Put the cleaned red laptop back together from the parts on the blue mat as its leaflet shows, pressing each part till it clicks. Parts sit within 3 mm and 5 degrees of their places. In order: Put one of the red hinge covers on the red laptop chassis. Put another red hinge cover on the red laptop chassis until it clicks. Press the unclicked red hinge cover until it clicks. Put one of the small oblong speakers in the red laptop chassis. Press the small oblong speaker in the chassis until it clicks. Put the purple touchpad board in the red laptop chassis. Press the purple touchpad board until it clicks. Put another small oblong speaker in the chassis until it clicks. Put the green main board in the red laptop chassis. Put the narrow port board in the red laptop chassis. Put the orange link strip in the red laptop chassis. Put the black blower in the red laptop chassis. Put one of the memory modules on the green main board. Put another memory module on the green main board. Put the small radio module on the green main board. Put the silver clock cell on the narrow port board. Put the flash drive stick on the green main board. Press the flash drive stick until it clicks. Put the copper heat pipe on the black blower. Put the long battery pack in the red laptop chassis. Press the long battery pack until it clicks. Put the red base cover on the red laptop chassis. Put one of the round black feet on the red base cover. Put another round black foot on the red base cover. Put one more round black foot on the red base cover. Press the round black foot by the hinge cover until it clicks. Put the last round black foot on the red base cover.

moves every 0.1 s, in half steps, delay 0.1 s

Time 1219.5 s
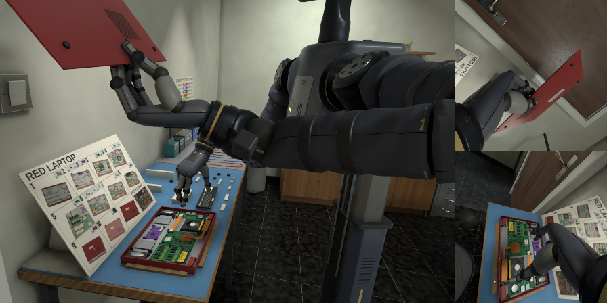C517 R480594440504600504435505424096t515488623i523602625m506600626r490540566l479540559e531581516 L465497346450414509586450505000t515459624i521447625m503450625r489452619l472447608e569508297

Lm502513492
Rm500502500
R500498503500502500500t500508502i500497501m500497500
R493494515500506500500t500517502i500489501m500488500 Lm499510494
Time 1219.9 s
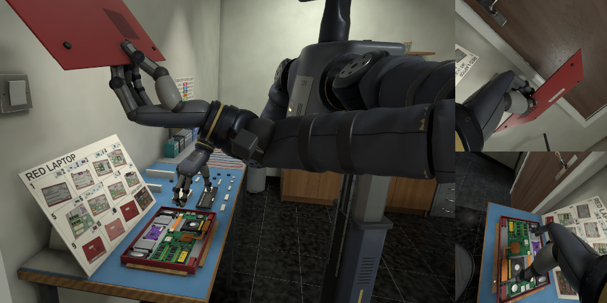C517 R480594440504600504435505424096t515488623i524606624m506606626r490540566l479540559e531581516 L465497346450414509586450505000t516459624i522447625m506450625r489452619l472447608e569508297

R483488532500512500500t500516501i500486501 Lm498509495
R476490555499520502500i500488500m500489500 Lm499510494
R471494574499528502500i500496500m500496500 Lm501513493
R474498583499532502500i500497500m500495500
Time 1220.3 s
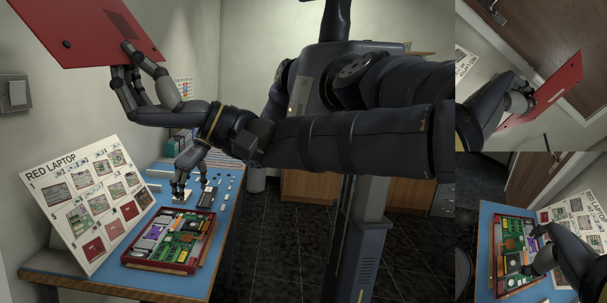C517 R476592447504600503428505431073t515504624i524592626m506594626r490540566l479540559e532580520 L465497346450414509586450505000t515459624i522447625m503450625r489452619l472447608e569508297

R479500587500534503500
R488506589502536501500 Lm498509495
R496510588500536500500i500499500
R506514585499536502500
